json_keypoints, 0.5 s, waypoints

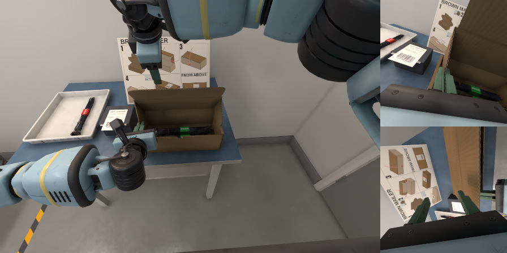R 623 61 299, 42 0 -91, -91 -1 -42, 68. L 563 140 124, 94 7 -32, 10 -99 6, 2. Base. Camera 193 -5 526, 66 -4 -75, -6 -100 0
{"right": {"points": [572.0, 61.7, 408.1, 662.5, 62.0, 317.8, 582.7, 60.8, 280.7]}, "left": {"points": [449.8, 131.1, 162.7, 564.2, 128.6, 124.9, 562.1, 150.5, 123.5]}, "base": [0.0, 0.0, 0.000]}

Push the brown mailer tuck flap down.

{"right": {"points": [541.5, 64.1, 387.5, 629.3, 62.6, 294.7, 548.5, 63.3, 259.9]}, "left": {"points": [450.2, 130.6, 162.4, 564.3, 129.2, 124.0, 562.4, 149.3, 122.8]}}
